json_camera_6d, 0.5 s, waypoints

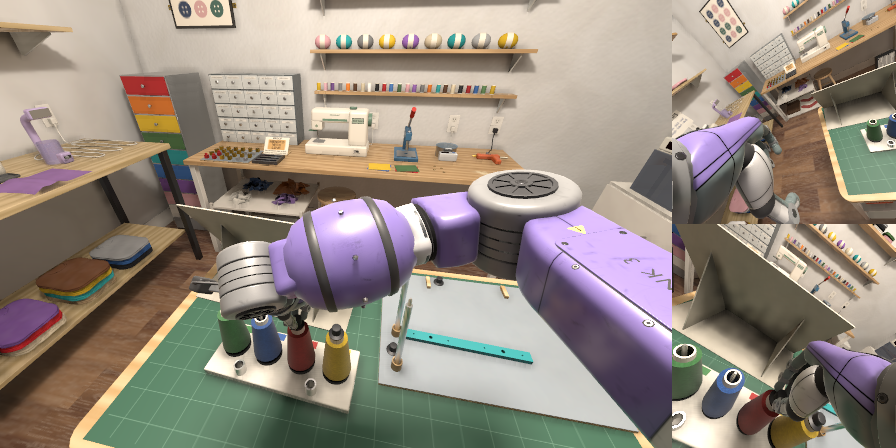R -72 169 485, 0 84 54, 33 -51 79, 9, tips 15 35 125, 24 58 126, 6 59 125, -10 43 56. L -472 25 183, 0 84 54, 20 53 -83, 40, tips 15 -9 116, 15 -84 116, 7 -43 74, -10 -40 66. Base. Camera 561, 0 -84 -54
{"right": {"position": [-0.072, 0.169, 0.485], "rotation": [-0.945, -0.178, 0.275, 0.327, -0.512, 0.794], "gripper": 0.009, "thumb": [0.015, 0.035, 0.125], "index": [0.024, 0.058, 0.126], "middle": [0.006, 0.059, 0.125], "ring": [-0.010, 0.043, 0.056]}, "left": {"position": [-0.472, 0.025, 0.183], "rotation": [0.981, -0.108, 0.164, 0.196, 0.528, -0.827], "gripper": 0.040, "thumb": [0.015, -0.009, 0.116], "index": [0.015, -0.084, 0.116], "middle": [0.007, -0.043, 0.074], "ring": [-0.010, -0.040, 0.066]}, "base": [0.000, 0.000, 0.000]}

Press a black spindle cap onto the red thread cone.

{"right": {"position": [-0.071, 0.177, 0.490], "rotation": [-0.945, -0.178, 0.276, 0.328, -0.512, 0.794], "gripper": 0.000, "thumb": [0.016, 0.044, 0.122], "index": [0.023, 0.053, 0.124], "middle": [0.006, 0.055, 0.124], "ring": [-0.010, 0.043, 0.056]}, "left": {"position": [-0.471, 0.025, 0.183], "rotation": [0.981, -0.108, 0.164, 0.196, 0.527, -0.827], "gripper": 0.039, "thumb": [0.015, -0.009, 0.115], "index": [0.015, -0.085, 0.116], "middle": [0.007, -0.043, 0.074], "ring": [-0.010, -0.040, 0.065]}, "base": [0.000, 0.000, 0.000]}
